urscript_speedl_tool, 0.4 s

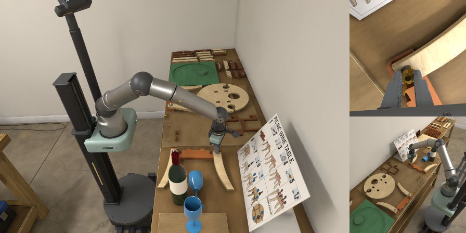R 151 865 809, 1 100 3, -48 3 -88, 16. Base. Camera 929, -5 62 78, 100 8 0

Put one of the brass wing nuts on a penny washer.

speedl(in_tool([-0.002, -0.001, 0.011, 0.00, 0.00, 0.00]), a=5)
rq_move(255)
set_base([0.000, 0.000, 0.000])
